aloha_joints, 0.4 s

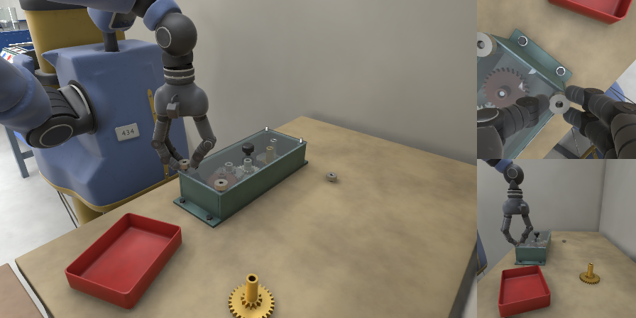R joints 147 33 -109 133 -67 43 -25, 481 -99 927, 0 -1 -100, -82 -57 1, 16, tips 0 -19 177, 15 19 178, -15 20 178. Torso joints 354. Base. Camera 1000 -501 1283, -58 65 -48, 74 67 0
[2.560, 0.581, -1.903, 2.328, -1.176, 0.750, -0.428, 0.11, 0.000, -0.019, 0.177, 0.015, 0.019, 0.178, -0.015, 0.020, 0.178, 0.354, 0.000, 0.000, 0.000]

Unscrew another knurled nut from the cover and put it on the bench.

[2.581, 0.578, -1.923, 2.334, -1.150, 0.754, -1.233, 0.01, 0.000, -0.008, 0.172, 0.015, 0.013, 0.176, -0.015, 0.012, 0.175, 0.353, 0.000, 0.000, 0.000]
